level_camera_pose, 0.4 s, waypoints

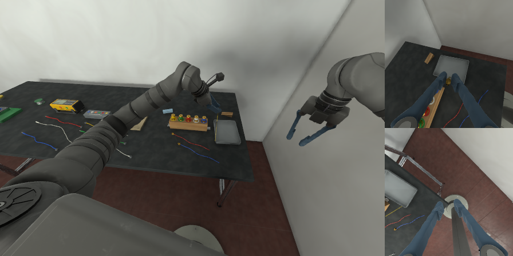R 404 384 316, 0 100 0, 69 0 -72, 28. L 122 390 516, 57 77 29, 12 27 -95, 12. Camera 628, 0 72 70, 100 0 0
R601596329500600500569500428028 L531598379557577529512527405012

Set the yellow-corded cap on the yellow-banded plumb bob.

R601596329500600500569500427028 L515593382582524553545530416000
